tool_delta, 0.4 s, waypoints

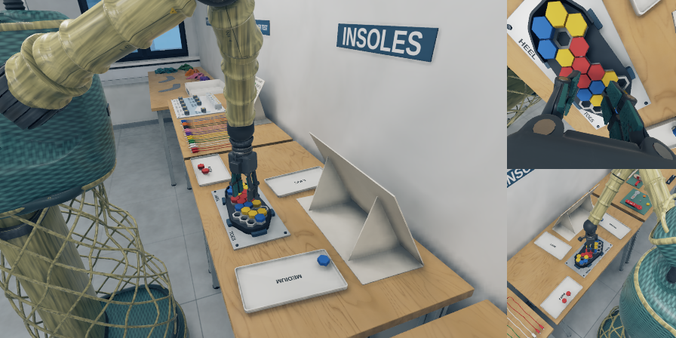R -53 546 858, 0 100 -1, 84 -1 -54, 48. Base. Camera 641, -2 47 88, 100 4 0

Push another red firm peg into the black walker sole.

R573351498500501464500 B500500500
